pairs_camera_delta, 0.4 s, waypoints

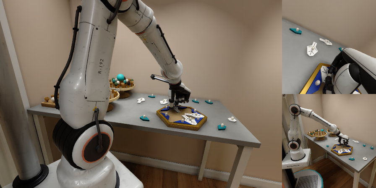R 207 87 819, -1 94 34, 62 -26 74, 0, tips 24 50 154, 26 81 156, 9 62 97, -14 58 87, -31 57 78. Base. Camera 361, 3 -95 -32

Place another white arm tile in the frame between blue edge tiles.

position x=-1 y=+3 z=+1 rotation rx=+0.0 ry=+0.0 rz=-0.1 grip=+5 thumb thumb_x=+0 thumb_y=-4 thumb_z=+0 index index_x=-1 index_y=+4 index_z=+0 middle middle_x=+0 middle_y=+0 middle_z=+0 ring ring_x=+0 ring_y=-1 ring_z=+0 little little_x=+1 little_y=+0 little_z=+0 | base forward=+0 left=+0 turn_left=+0.0
